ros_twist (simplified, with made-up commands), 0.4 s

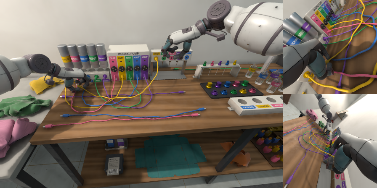R 879 -207 986, 26 21 -94, 6 97 23, 5, tips 24 40 133, 27 76 135, 9 54 93. L 898 289 807, 20 1 -98, -63 77 -12, 5, tips 24 -40 133, 26 -76 135, 9 -54 92. Base. Head -5 38. Camera 260 -7 1248, 78 -6 -62, -8 -100 0

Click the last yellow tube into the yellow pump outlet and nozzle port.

right_twist: {linear: {x: 0.000, y: 0.000, z: 0.000}, angular: {x: 0.00, y: 0.00, z: 0.00}}
right_gripper: {position: 0.005}
right_thumb: {thumb_x: 0.000, thumb_y: 0.000, thumb_z: 0.000}
right_index: {index_x: 0.000, index_y: 0.000, index_z: 0.000}
right_middle: {middle_x: 0.000, middle_y: 0.000, middle_z: 0.000}
left_twist: {linear: {x: -0.001, y: 0.000, z: -0.002}, angular: {x: 0.00, y: 0.00, z: 0.00}}
left_gripper: {position: 0.003}
left_thumb: {thumb_x: -0.001, thumb_y: 0.004, thumb_z: 0.000}
left_index: {index_x: 0.002, index_y: 0.020, index_z: 0.001}
left_middle: {middle_x: 0.000, middle_y: 0.000, middle_z: 0.000}
cmd_vel: {linear: {x: 0.000, y: 0.000}, angular: {z: 0.000}}
head: {pan: 0.00, tilt: 0.00}
